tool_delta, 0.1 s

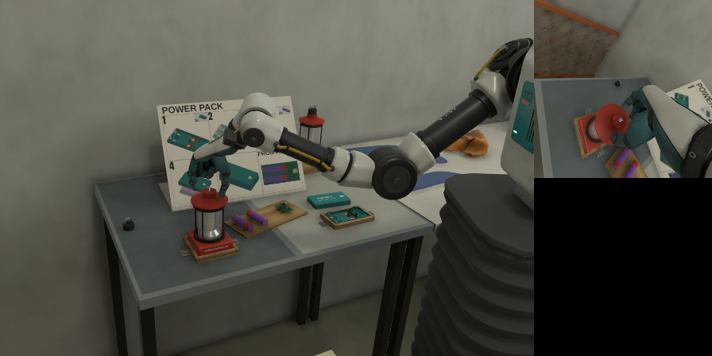R -116 495 1018, -3 100 1, -94 -3 34, 34, tips 15 13 124, 15 81 126, 6 44 74, -10 41 66, -21 40 58. Base. Camera 658, 2 41 91, 100 -4 0

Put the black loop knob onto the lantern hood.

R500500477t500500500i500500500m500500500r500499500l500500501 B500500500
